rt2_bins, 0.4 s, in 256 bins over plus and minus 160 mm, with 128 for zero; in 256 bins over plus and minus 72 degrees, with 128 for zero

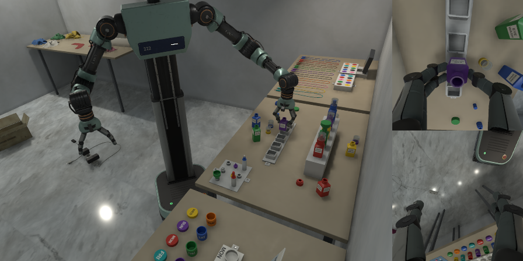R 410 -386 222, 0 0 -100, -21 98 0, 126, tips 0 -75 146, 12 74 147, -12 74 147. L 366 566 100, 0 -1 -100, -70 -71 1, 32, tips 0 25 145, 12 -25 146, -12 -25 146. Base. Camera 1466 -117 897, -82 15 -55, 24 97 -9

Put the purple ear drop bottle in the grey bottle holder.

0 128 128 128 128 128 128 0 128 128 128 128 128 128 128 128 128 115 146 121 128 128 126 219 128 128 128 128 128 128 128 128 128 128 128 128
